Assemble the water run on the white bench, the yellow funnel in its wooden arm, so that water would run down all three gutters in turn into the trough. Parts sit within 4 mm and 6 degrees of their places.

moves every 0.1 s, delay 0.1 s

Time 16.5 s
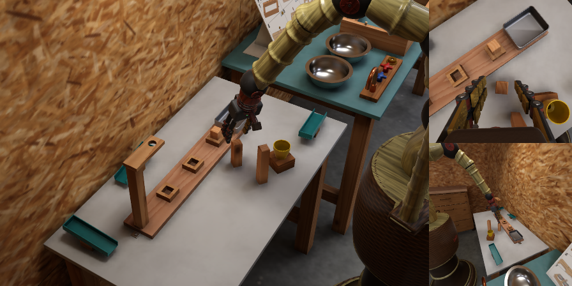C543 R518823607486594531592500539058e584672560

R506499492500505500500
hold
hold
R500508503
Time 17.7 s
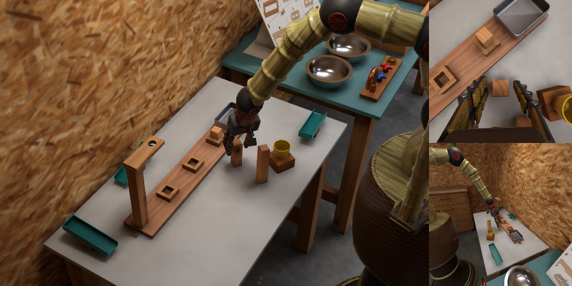C543 R517837609489594532595500533046e578684564

R501498500500500500460
R501499500500500500467
hold
hold
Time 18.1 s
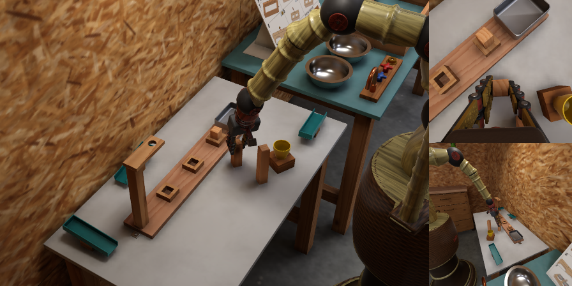C543 R517837609489594532595500533029e578684564

R501490500500498500500
R500481499500496500500
R494475497500491501500
R487475494500486500500
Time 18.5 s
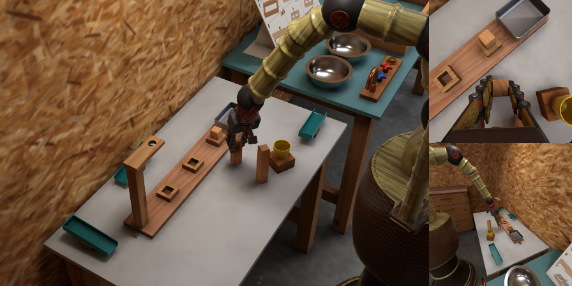C543 R516832609487594531593500537029e580679563

R477477491500484500500
R470482488500483500500
R466486489500483500500
R466489491500483500500
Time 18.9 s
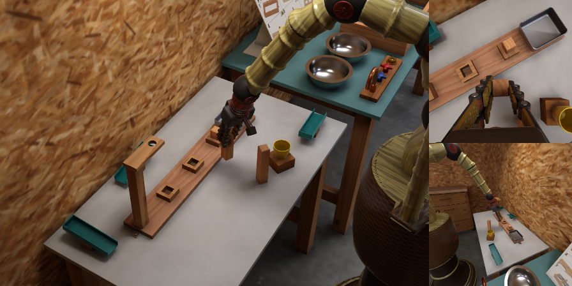C543 R505824605480594528581500559029e577674562

R465491494499482501500
R464494496499482501500
R465496498500483501500
R469498498500485501500
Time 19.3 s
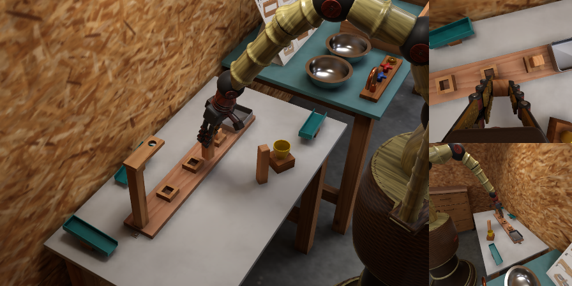C543 R489822603474594521563500577029e569676564

R478503498500489501500
R488507499500494501500
R497506500
hold
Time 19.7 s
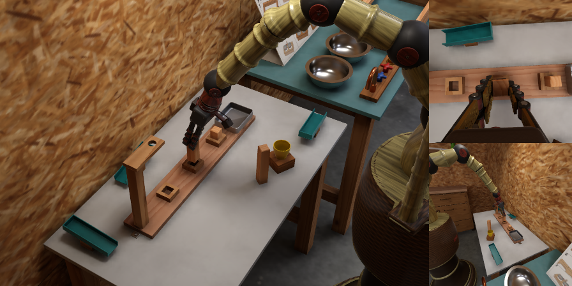C543 R480825602471594518552500585029e565679565

R502497500
hold
hold
R502502500
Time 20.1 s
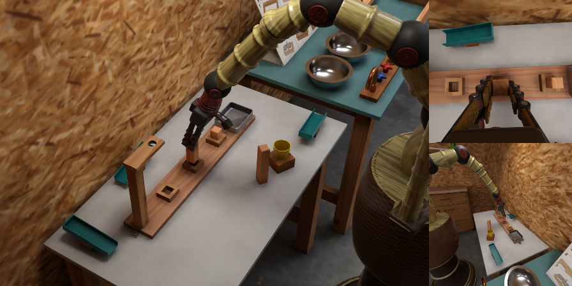C543 R480824602471594518552500585029e565679565

R503506501501500500500
R503507501
R502505500
R501505500
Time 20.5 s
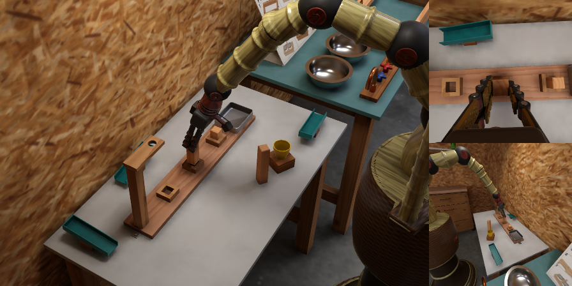C543 R481828603471594518552499585029e564681566

R501507500
R502509500
R502509500
R501504500
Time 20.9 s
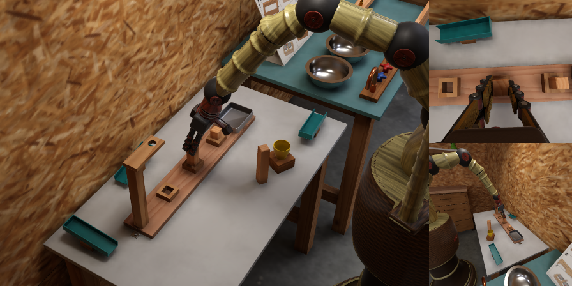C543 R481832603471594518552499585029e563685566

hold
hold
hold
R502499500500500500513
hold
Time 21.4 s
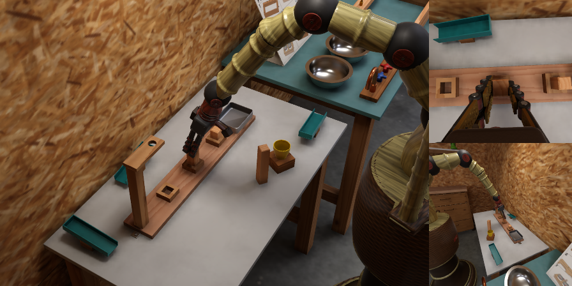C543 R481832603471594518552500585029e563685566

hold
hold
hold
hold
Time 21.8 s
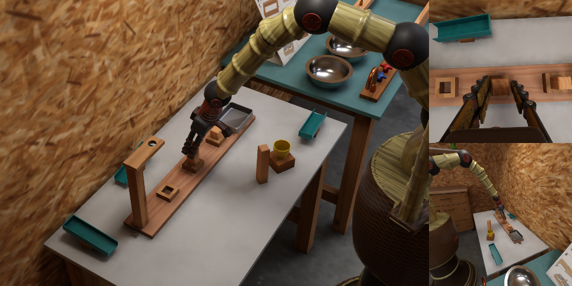C543 R481833603471594518552499585042e563685566

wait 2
R504487497500500500516
R508475495500499500500
R515465493500494501500
R524463492500488500500
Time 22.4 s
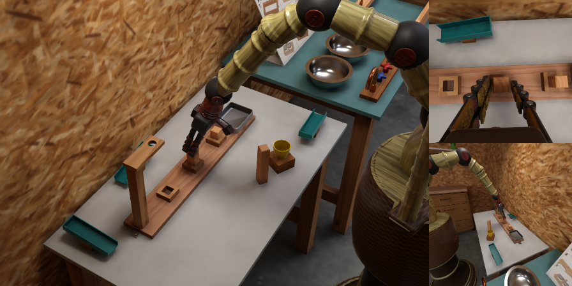C543 R483826601471594518551499586045e567677565

R532468493500484500500
R538476494499482500500
R543484495499482499500
R543485495500482500500
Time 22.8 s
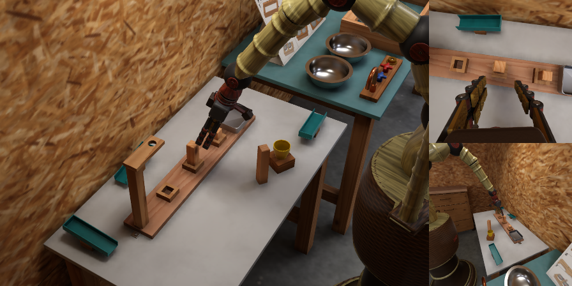C543 R499813598467594509526499597058e581664565

R545488494500482500500
R548490493500481500500
R550494493499481499500
R551496493499481499500
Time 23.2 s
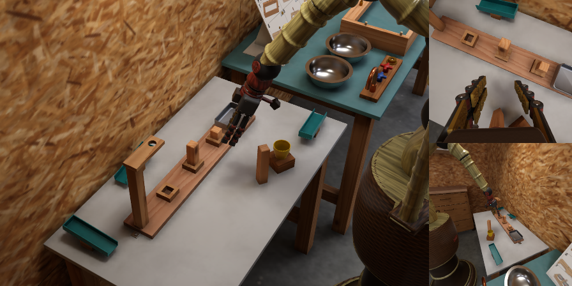C543 R516810596465594502502499600058e598660563

R550498494500481499500
R549500494500481500500
R542501495500484500500
R532501496500489499500
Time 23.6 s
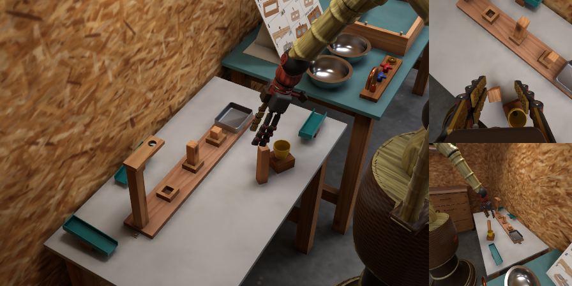C543 R537809593466593492474499597058e612660561

R519500497500493499500
R508500499
hold
hold
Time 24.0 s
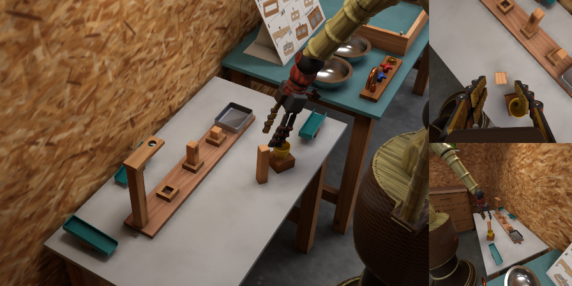C543 R543810592467594489466499594058e614660561

R499508499499500499500
R496518498
R493525497499501499500
R492525498500501499460
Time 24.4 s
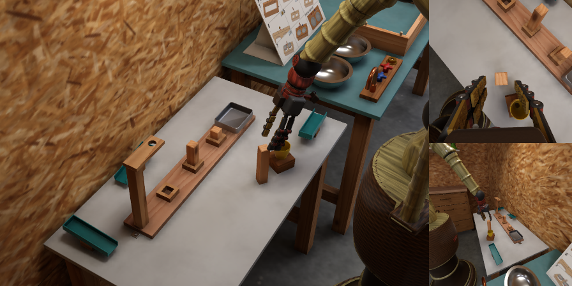C543 R541817591468594488466501594058e609664564

R494522498500500500460
R496516498500500500460
R499507498
R500500500501500501500
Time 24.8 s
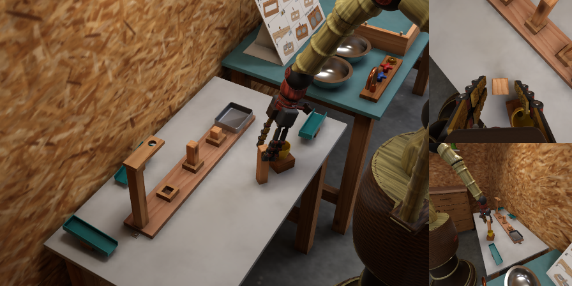C543 R539825590469594487467502594058e604670566

hold
R502499500500500500460
R501499500500500500460
R501499500500500500465
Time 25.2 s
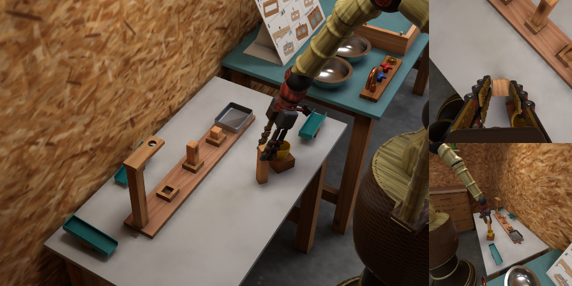C543 R539825591469594488466501594030e604670566

hold
hold
R501488499500499500500
R498478498500497500500
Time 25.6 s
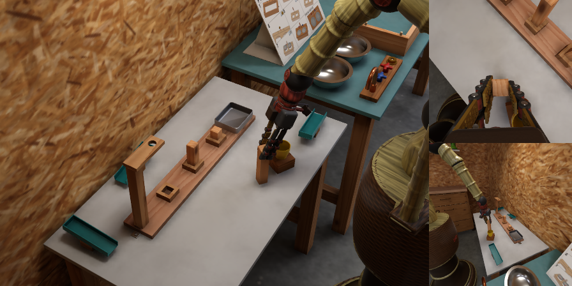C543 R539824590469594488466501594029e605669566

R482473495500493500500
R467476491500489500500
R455482489500487500500
R451486488499487501500
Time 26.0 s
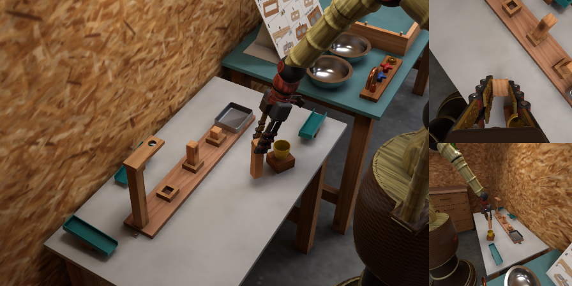C543 R529815588471595485455501589029e599665564

R451488487499488501500
R452488487500488501500
R451489487500488502500
R450490487500488502500
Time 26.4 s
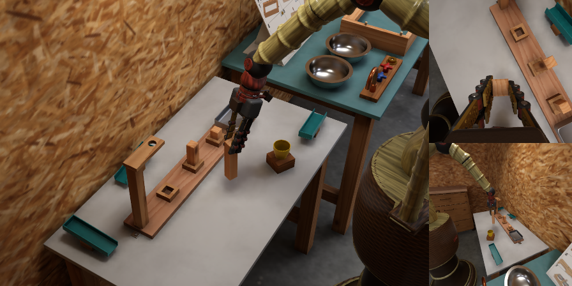C543 R507811582475595479439501579029e587670564

R451493487499489501500
R451495488499489501500
R451497488500488502500
R451497487500488502500
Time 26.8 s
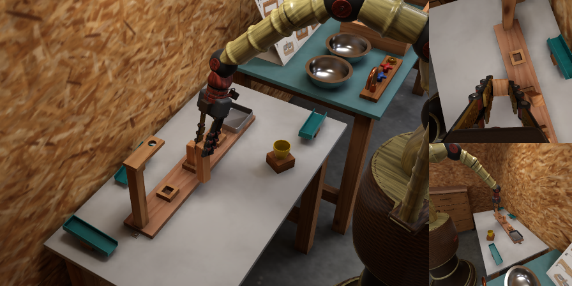C543 R484809577479594474426502567029e573679563

R453497487500489501500
R457498488500490501500
R470504492500493502500
R485508496500496502500
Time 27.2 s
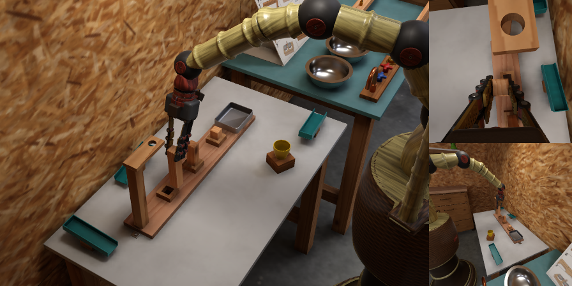C543 R463810572484594471416502553029e561690563

R496505499
hold
hold
hold
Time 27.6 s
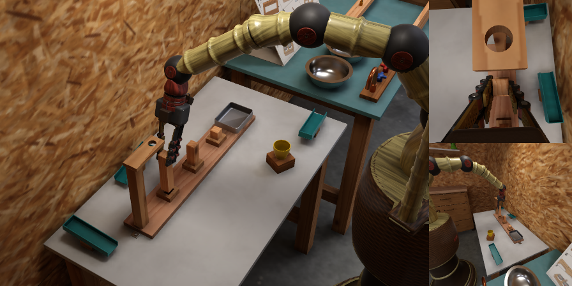C543 R461812571483594471415501552029e560692563

hold
R501503502
R501507504
R501507503
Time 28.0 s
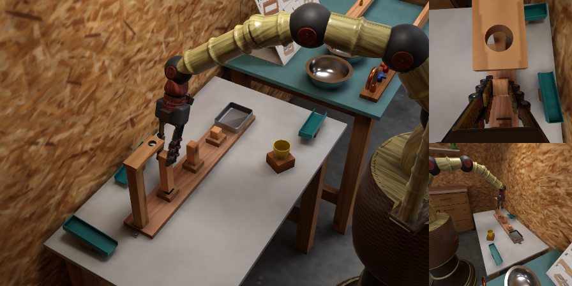C543 R461813572483594471415501552029e559694563

R500505501
R501505500
R502507499
R502508500
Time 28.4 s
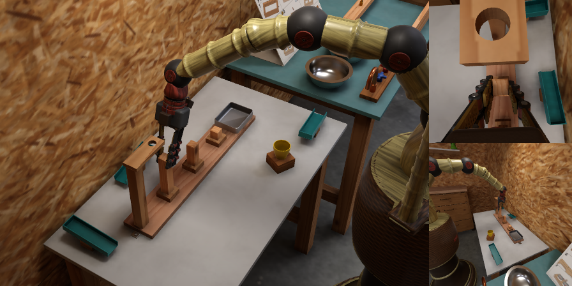C543 R461817572483594471415501552029e558696564

R502509500
R502505500
R502500500
hold
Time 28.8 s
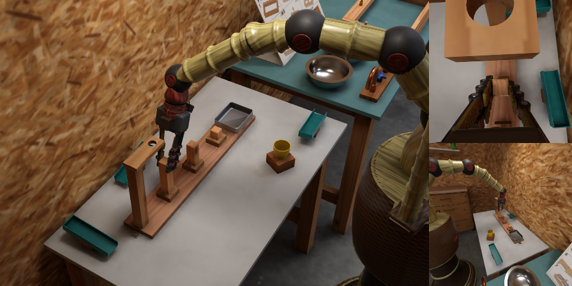C543 R461820572483594471415501552029e558698564

hold
R502500500500500500513
hold
hold
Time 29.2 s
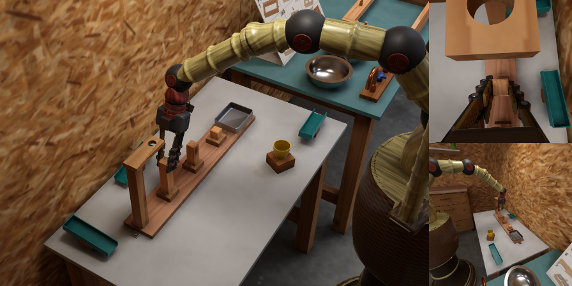C543 R461820573483594471415501553029e557698564

hold
hold
R501497499500500500500
hold
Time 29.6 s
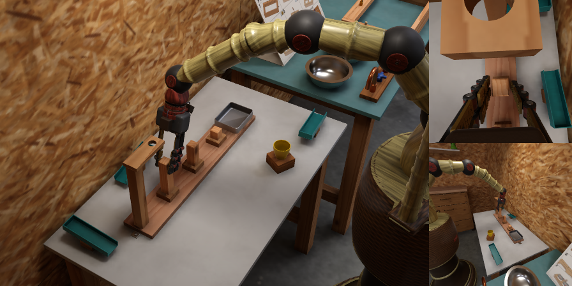C543 R461821572483594471415501553042e557698564

R502497500
hold
hold
hold
R503489502
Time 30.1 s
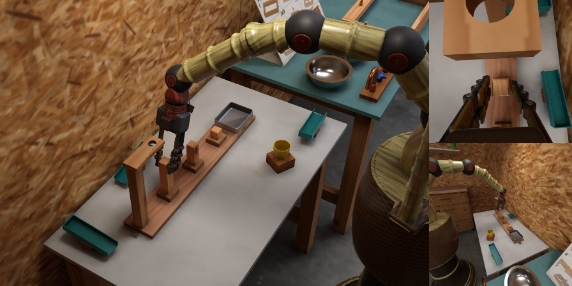C543 R461821572483594471415501553042e557698564

R505479506
R507465510
R508457511
R507451510
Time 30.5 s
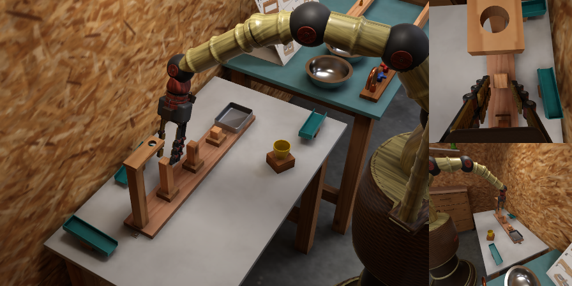C543 R463808576483594471415501553042e562690565

R506450508
R503449502
R500449497
R498450493
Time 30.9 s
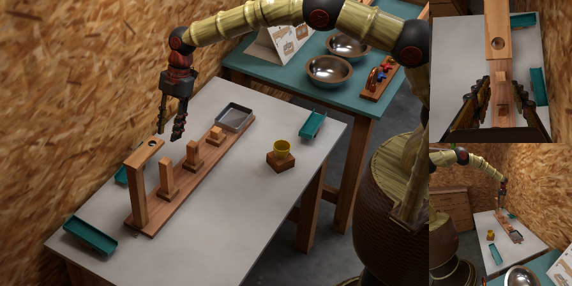C543 R464787578483594471415500553042e567679564

R497454492
R498463493
R499474495
R500486498
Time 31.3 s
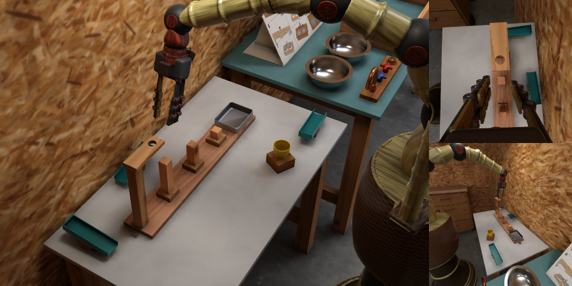C543 R462771575483594471415501553042e570673561

R501494499
hold
hold
hold
hold
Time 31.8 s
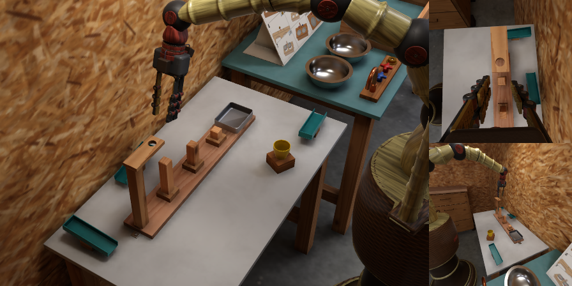C543 R462771575483594471415501553042e570673561

hold
R503498499
hold
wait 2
B500501500
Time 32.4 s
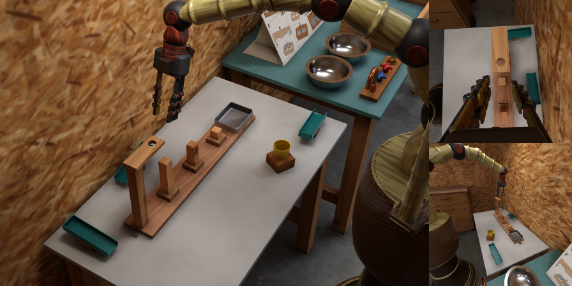C543 R463771574483594471415501553042e570673561

B502507500
R501498500 B504520500
B507534500
B509544500
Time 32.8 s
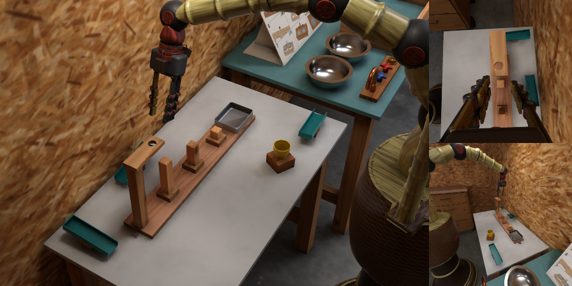C543 R456770571483594471415501553042e562674557

B511552500
B511556501
B511556501
B510551500
